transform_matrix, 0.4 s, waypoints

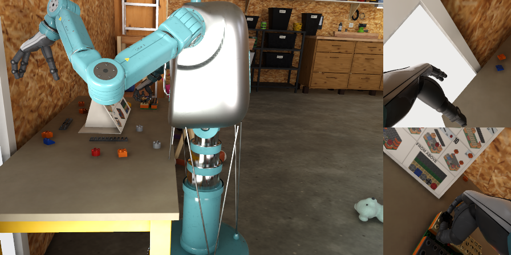R 441 -552 761, -9 2 -100, 97 23 -8, 16, tips 17 25 107, 17 67 108, 7 45 63. L 501 328 1041, 0 0 -100, -100 -8 0, 96, tips 15 12 123, 21 -106 124, 4 -106 125. Base. Camera -130 1251 1223, 14 -94 -31, -98 -17 5
right matrix: -0.232 0.969 -0.085 0.441 0.972 0.234 0.017 -0.552 0.036 -0.079 -0.996 0.761; gripper: 0.016; thumb: 0.017 0.025 0.107; index: 0.017 0.067 0.108; middle: 0.007 0.045 0.063
left matrix: 0.081 -0.997 0.002 0.501 -0.997 -0.081 0.003 0.328 -0.003 -0.003 -1.000 1.041; gripper: 0.096; thumb: 0.015 0.012 0.123; index: 0.021 -0.106 0.124; middle: 0.004 -0.106 0.125
base: 0.000 0.000 0.000

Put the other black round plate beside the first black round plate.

right matrix: -0.232 0.969 -0.084 0.441 0.972 0.234 0.017 -0.553 0.036 -0.078 -0.996 0.759; gripper: 0.001; thumb: 0.018 0.029 0.105; index: 0.018 0.061 0.106
